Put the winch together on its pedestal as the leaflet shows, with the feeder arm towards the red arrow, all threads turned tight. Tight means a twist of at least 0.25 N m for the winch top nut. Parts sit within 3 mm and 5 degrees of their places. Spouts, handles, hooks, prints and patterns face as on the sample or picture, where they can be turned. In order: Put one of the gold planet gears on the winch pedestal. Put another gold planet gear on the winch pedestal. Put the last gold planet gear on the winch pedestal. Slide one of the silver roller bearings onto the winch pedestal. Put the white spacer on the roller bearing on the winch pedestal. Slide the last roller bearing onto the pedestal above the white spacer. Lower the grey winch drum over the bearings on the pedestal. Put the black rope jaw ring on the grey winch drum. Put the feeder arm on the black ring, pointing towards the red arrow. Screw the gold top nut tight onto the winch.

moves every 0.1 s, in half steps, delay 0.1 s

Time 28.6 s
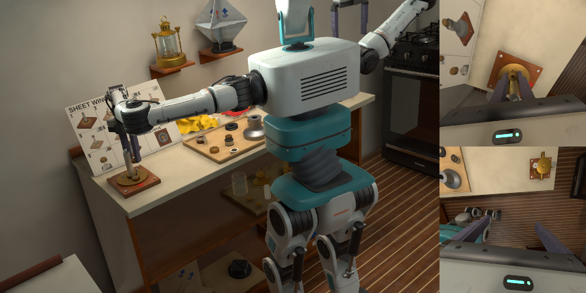C526 R624609695500600500591500541128e674568646 L400682614500600500592500460028e430610546

L500532500
L500526500
L500522500
L500518500
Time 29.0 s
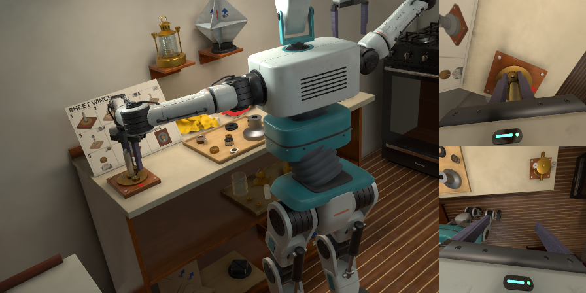C526 R624609695500600500591500541128e674568646 L400689614500600500592500460027e430611546

hold
L500502500
hold
hold
L500502500500500500513
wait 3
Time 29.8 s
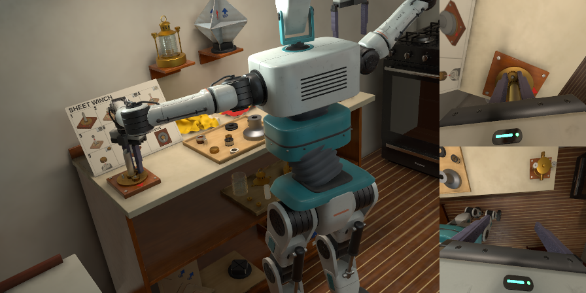C526 R624609694500600500591500541128e674568646 L400690614500600500592500460027e430611546

hold
hold
L503486503
L507462504
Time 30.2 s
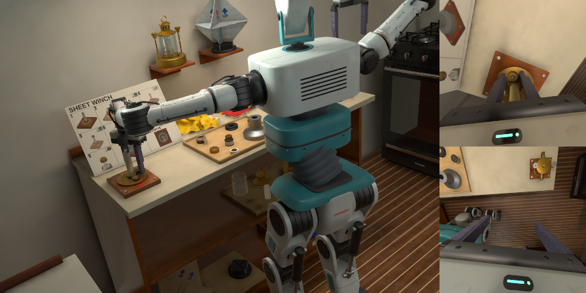C526 R624609695500600500591500541128e674568646 L400690614500600500592500460040e430611546

L525450517500506500504
L553454537500516500500
L573466553499524501500
L584484560499528501500e488500537
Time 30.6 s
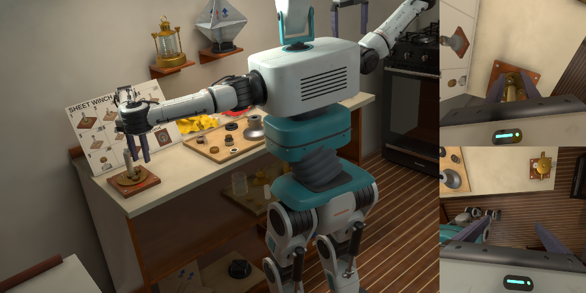C526 R624609694500600500591500541128e674568646 L408681620500600500588500453044e430611547

L587496562500530500500e488500546
L587500562501530499500e488502554
L588502561500528497500
L587500562500528497500
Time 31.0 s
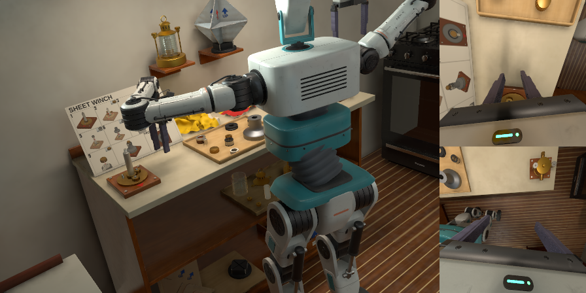C526 R624609694500600500591500541128e674568646 L429679635499600500574500432044e427612560

L588500564500530500500
L588502564500530500500
L587502562501530499500
L587500562501530499500e510502584
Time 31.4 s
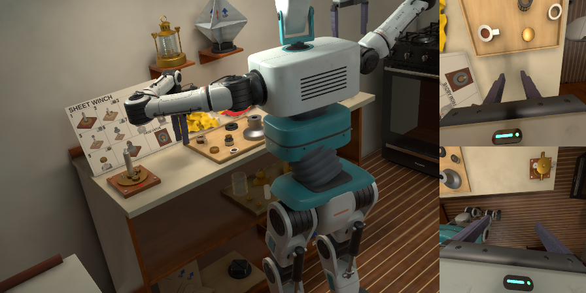C526 R624609695500600500591500541128e674568646 L446680647499600500559500419044e426613573

L588500561500530500500
L587500562500528500500
L587502562501528499500
L587502562501530499500
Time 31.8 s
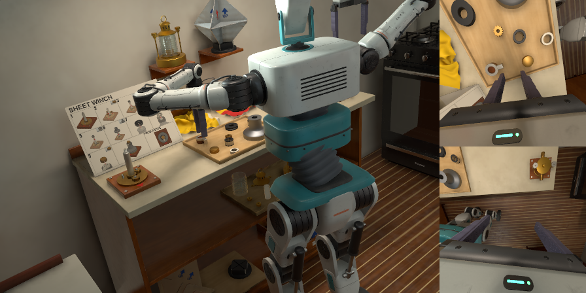C526 R624609695500600500591500541128e674568646 L465680661499600500539500408044e430614592

L585504561501530499500
L582508558500528500500e546500583
L569518549500522500500
L550532537501514499500
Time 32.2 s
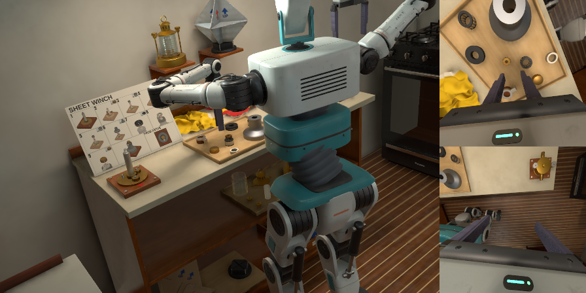C526 R624609695500600500591500541128e674568646 L484681674499600499518499402044e439616611

L529536521
L512524508
L503510503
L500504500
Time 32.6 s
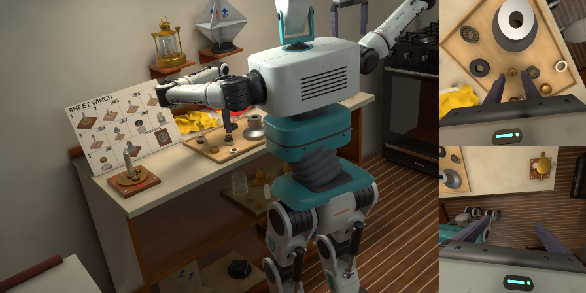C526 R624609694500600500591500541128e674568646 L489687678500600500514500401044e444619618

hold
hold
hold
L500518500
L499536501
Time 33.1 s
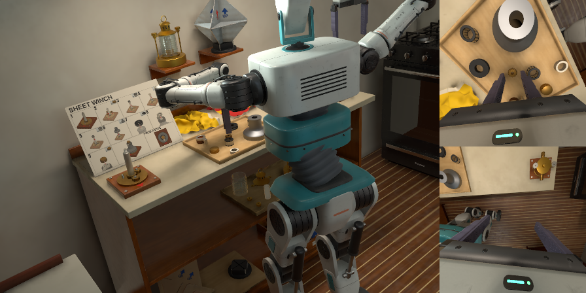C526 R624609695500600500591500541128e674568646 L489687678500600500515500401044e444619618

L499538501
L499528501
L499518499
hold
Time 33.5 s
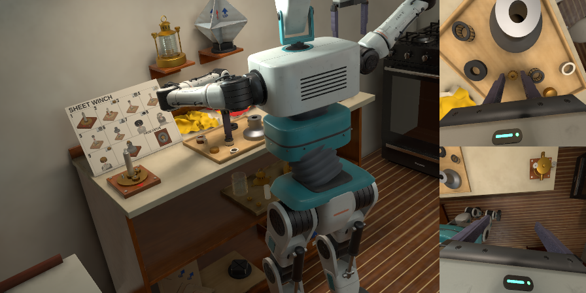C526 R624609695500600500591500541128e674568646 L489695678500600500514500401044e445622618

L500500500
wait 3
L500500500500500500460
L500500500500500500460
L500500500500500500460
hold
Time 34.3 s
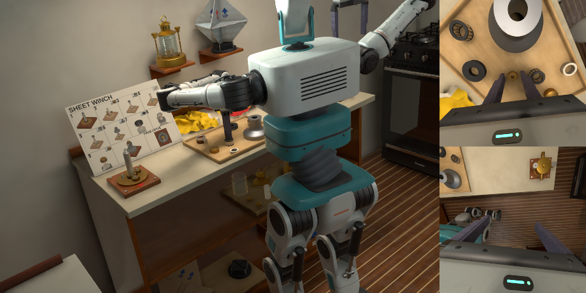C526 R624609695500600500591500541128e674568646 L489695678500600500515500401044e445623618

L500500500500500500464
hold
L500486500
L499460499
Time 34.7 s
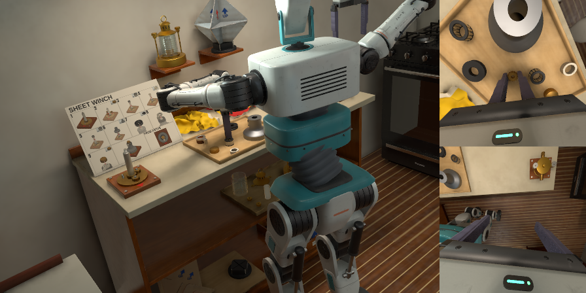C526 R624609695500600500591500541128e674568646 L489695678500600500515500401028e445623618

L487434491
L471418479
L453418465e464454456
L437430454
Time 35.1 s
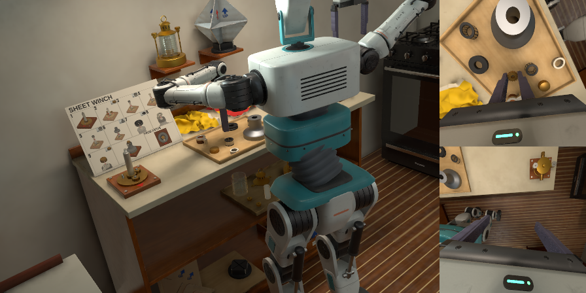C526 R624609695500600500591500541128e674568646 L485680675500600501514501401028e439614612

L424448444
L416464440
L413472438499502501500
L413476438
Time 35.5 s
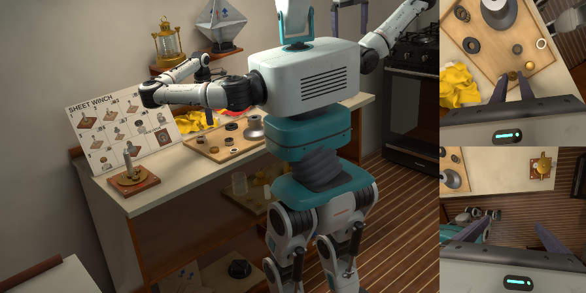C526 R624609695500600500591500541128e674568646 L468670662500600501514500401028e430611594

L413476438
L414476440
L412476439
L413478438e497488419
